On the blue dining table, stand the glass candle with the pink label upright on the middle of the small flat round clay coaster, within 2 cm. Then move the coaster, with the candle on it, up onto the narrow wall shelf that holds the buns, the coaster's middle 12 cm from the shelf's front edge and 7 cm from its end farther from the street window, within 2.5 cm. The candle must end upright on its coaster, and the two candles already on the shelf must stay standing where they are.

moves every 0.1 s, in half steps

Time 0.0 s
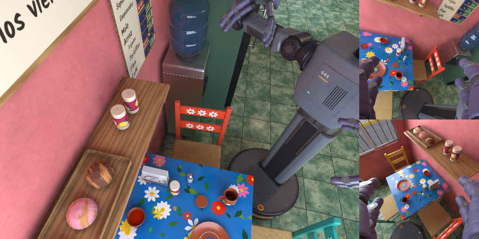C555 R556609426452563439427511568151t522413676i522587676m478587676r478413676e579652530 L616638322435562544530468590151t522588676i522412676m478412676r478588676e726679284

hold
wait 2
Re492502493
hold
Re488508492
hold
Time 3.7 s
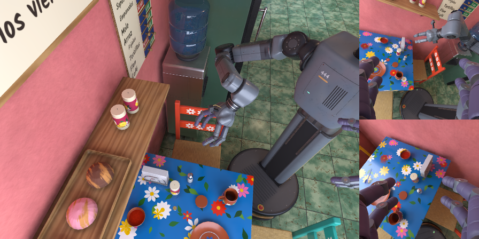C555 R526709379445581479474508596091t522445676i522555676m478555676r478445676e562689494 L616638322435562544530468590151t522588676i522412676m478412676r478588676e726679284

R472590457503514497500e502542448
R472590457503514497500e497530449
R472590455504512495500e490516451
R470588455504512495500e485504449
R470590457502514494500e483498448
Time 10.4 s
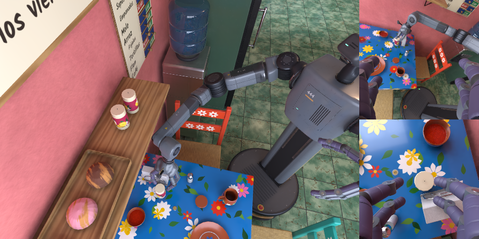C555 R476783351485594470409498541058t522461676i522539676m478539676r478461676e547707456 L617666322435562544530468590151t522588676i522412676m478412676r478588676e726708284

R478510510501466498500
R480510510501468498500
R484510510503474499500
R487506507503482499500
R493502502
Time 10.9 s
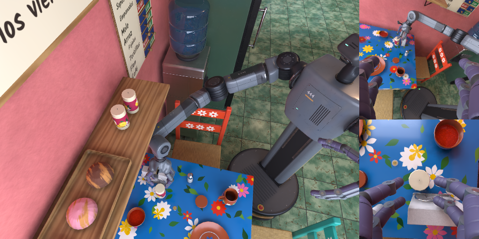C555 R472786353495595469401500515058t522461676i522539676m478539676r478461676e547706449 L616666322435562544530468590151t522588676i522412676m478412676r478588676e726708284

R497500501
hold
hold
R500516494
R500534487
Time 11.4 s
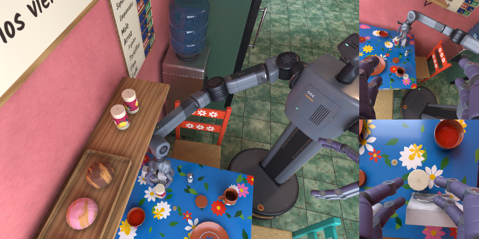C555 R471786353495595469401500515058t522461676i522539676m478539676r478461676e548707448 L617666322435562544530468590151t522588676i522412676m478412676r478588676e726708284

R499544485
R499546485
R499548485
R499546485
R498538487
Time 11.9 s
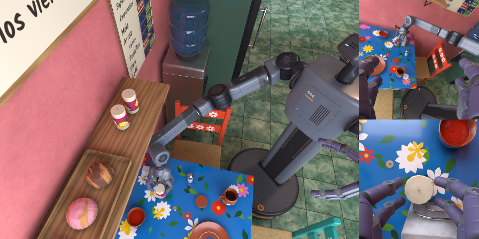C555 R471800349496595469401500515058t522461676i522539676m478539676r478461676e551709437 L617666322435562544530468590151t522588676i522412676m478412676r478588676e726708284

R499530489
R499518496
hold
L499498502
hold
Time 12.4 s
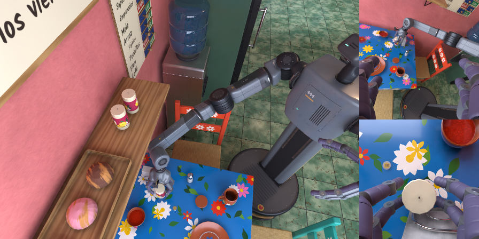C555 R471804348495595469401500515058t522461676i522539676m478539676r478461676e552710432 L616666322435562544530468590151t522588676i522412676m478412676r478588676e726708284

Rt500504500i500496500m500496500r500504500
Ri500495500m500495500r500505500
Rt500505500
Rt500505500i500495500m500495500r500505500
Ri500495500m500495500r500505500
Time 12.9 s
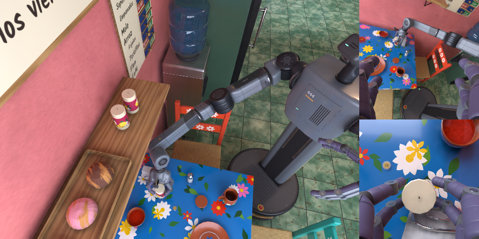C555 R471804348495595469401500515048t522467676i522534676m478534676r478466676e552710432 L616666322435562544530468590151t522588676i522412676m478412676r478588676e726708284

Rt500505500
Rt500504500i500496500m500496500r500504500
Rt500504500i500496500m500496500r500504500
Rt500504500i500496500m500496500r500504500
Rt500500501i500500501m500499500r500501500
Rt500504499i500494499m500494499r500506499
Rt500508497i500488496m500488496r500512496
Rt500511496i500484495m500484495r500516495
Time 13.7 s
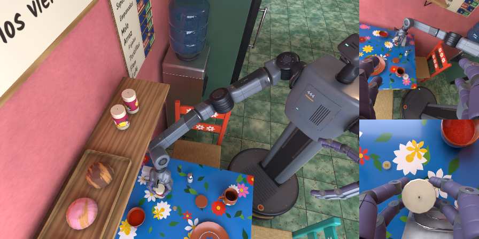C555 R471804348495595469401500515035t522473676i522527676m478528676r478472676e552710432 L616666322435562544530468590151t522588676i522412676m478412676r478588676e726708284

hold
hold
R500498500
Rt500507498i500489497m500488497r500512497
Rt500506498i500491497m500490497r500510497
hold
hold
R500498500
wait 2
R500484500
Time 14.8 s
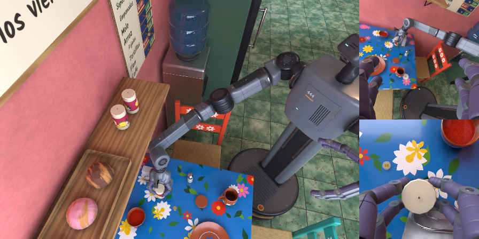C555 R471804347495595470401500515035t522473675i522527675m478528676r478472676e552710432 L616666322435562544530468590151t522588676i522412676m478412676r478588676e726708284

R502468501500502500500
R508456501500504500500
R521454500500504500500t500507498i500489497m500488497r500512497
R538464499500506500500t500508497i500488496m500487496r500513496
R556478497500506500500t500509497i500486496m500485496r500515496
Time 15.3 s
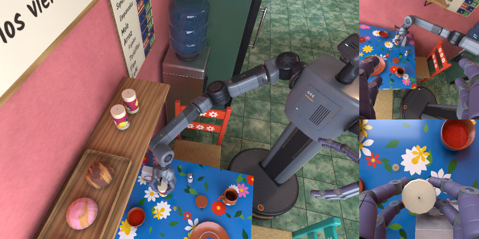C555 R475794347493595470402499519034t522474675i522527675m478528676r478472676e549709444 L616666322435562544530468590151t522588676i522412676m478412676r478588676e726708284

R569488495498506499500
R575494495499506497500
R579498496501506498500
R579500496501506498500e504514539
R579500496501506498500
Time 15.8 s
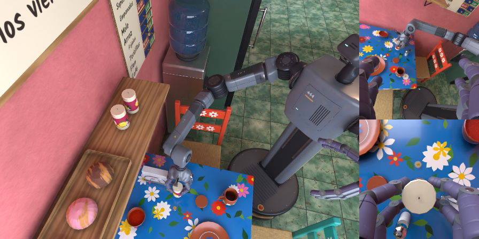C555 R498793346492595470403499526034t522474675i522527675m478528676r478472676e549712458 L616666322435562544530468590151t522588676i522412676m478412676r478588676e726708284

R577500495501506498500
R569498495500504500500
R562500497500504500500
R549500497501504498500
R536500499
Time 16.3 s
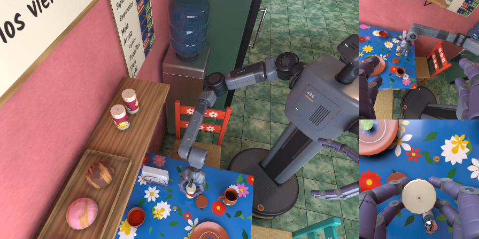C555 R515794345490595471405499530034t522474675i522527675m478528676r478472676e550713464 L616666322435562544530468590151t522588676i522412676m478412676r478588676e726708284

R520498498
hold
hold
hold
R513500492
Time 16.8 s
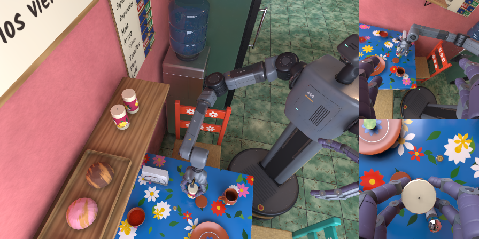C555 R516794344491595471405500530034t522474675i522527675m478528676r478472676e550713465 L616666322435562544530468590151t522588676i522412676m478412676r478588676e726708284

R527502481
R538504472
R541506469500502500500
R539508470
R533510475
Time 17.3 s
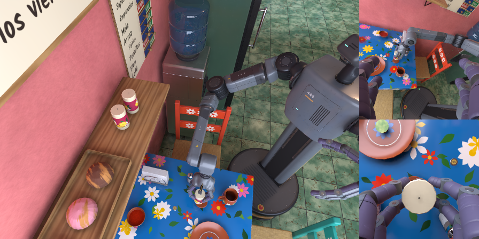C555 R526796337490595471405500530034t522474675i522527675m478528676r478472676e551715459 L616666321435562544530468590151t522588676i522412676m478412676r478588676e726708284

R524514484
R516520490
R505520497
R503514499
R500508500
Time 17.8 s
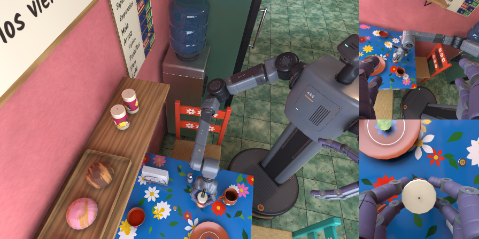C555 R529801335491595471405500530034t523474675i522527675m478528676r478472676e552717457 L616666322435562544530468590151t522588676i522412676m478412676r478588676e726708284

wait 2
R499502502t499507498i501490497m501489497r501511497
Rt500502499i500496499m500496499r500504499
R501504503t500499500i500501500m500501500r500499500
Rt500498500i500502500m500502500r500498500
R500506500t500497500i500503500m500503500r500497500
R500506500t500496500i500504500m500504500r500496500
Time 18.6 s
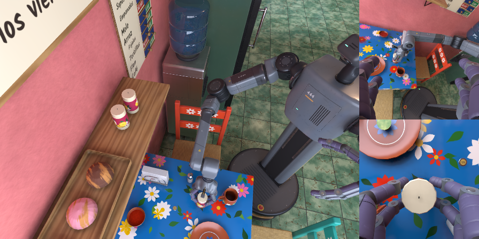C555 R529801335491595471405500530038t522472675i522529676m478530676r478470676e552717456 L616666322435562544530468590151t522588676i522412676m478412676r478588676e726708284

R501504503496500501500t500487500i500512500m500512500r500488500
R501502504491500503500t500483500i500517500m500516500r500484500
R502506507483500507500m500514500
R501508509477500507500
R503512509472500508500
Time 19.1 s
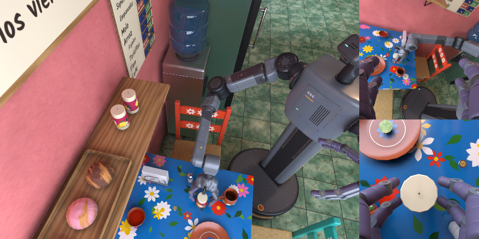C555 R529803336487591460405500530073t522453675i522546676m478546676r478454676e553719464 L616666322435562544530468590151t522588676i522412676m478412676r478588676e726708284

R503510509470502509500
R503512509467500511500
R503514509467500511500
R503516509467500511500
R503516509467500511500
